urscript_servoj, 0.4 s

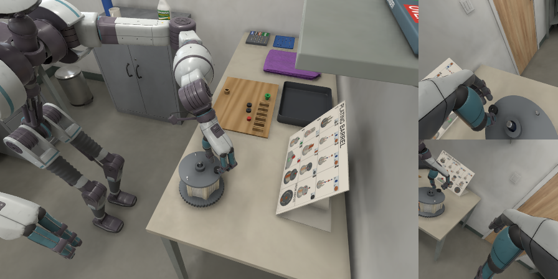R joints 26 66 35 129 72 -98 23, 515 -496 340, 0 0 -100, 100 0 0, 119, tips 21 -14 152, 30 130 154, 6 130 155. L joints 111 25 -88 95 59 -63 48, 796 -94 177, -1 0 -100, -88 47 0, 32, tips 22 -32 153, 33 -84 154, 9 -84 154. Torso joints 444. Base. Camera 915 -585 844, -20 65 -73, 96 27 -2
servoj([0.4591, 1.1477, 0.6188, 2.2469, 1.2619, -1.7176, 0.3995]) # right
rq_move(0) # right
set_thumb([0.021, -0.014, 0.152]) # right
set_index([0.030, 0.130, 0.154]) # right
set_middle([0.006, 0.130, 0.155]) # right
servoj([1.9330, 0.4355, -1.5296, 1.6509, 1.0240, -1.1052, 0.8322]) # left
rq_move(187) # left
set_thumb([0.022, -0.032, 0.153]) # left
set_index([0.033, -0.084, 0.154]) # left
set_middle([0.009, -0.084, 0.154]) # left
set_torso([0.444])
set_base([0.000, 0.000, 0.0000])

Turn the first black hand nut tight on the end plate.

servoj([0.4609, 1.1492, 0.6193, 2.2468, 1.2634, -1.7177, 0.4004]) # right
servoj([1.9456, 0.2903, -1.5491, 1.6182, 0.8367, -1.5835, 1.5866]) # left
rq_move(186) # left
set_torso([0.443])
